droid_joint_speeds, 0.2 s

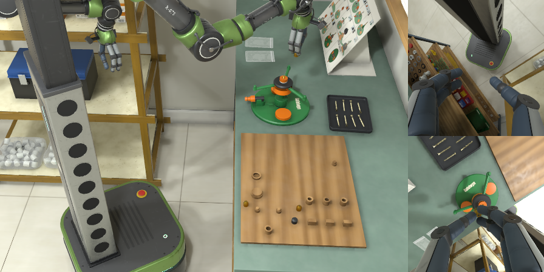R joints 0 29 78 16 -78 149, 675 -198 1093, -9 -8 -99, -85 -52 12, 0, tips 0 -8 145, 12 10 147, -12 7 146. L joints -6 -49 128 -15 -95 -73, 117 189 961, -9 -39 -92, -24 90 -36, 49, tips 0 34 146, 12 -32 146, -12 -33 147. Torso joints 825. Base. Camera -291 -1390 2118, 33 64 -69, 89 -46 -1

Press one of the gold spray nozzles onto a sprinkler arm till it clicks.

[-0.34, 0.38, -0.27, -0.34, -0.04, 0.61, 1.00, 0.000, 0.000, 0.000, 0.000, 0.000, 0.000, 0.000, 0.000, 0.000, 0.00, 0.00, 0.00, 0.00, 0.00, 0.00, 0.61, 0.000, 0.000, 0.000, 0.000, 0.000, 0.000, 0.000, 0.000, 0.000, 0.000, 0.000, 0.000, 0.00]
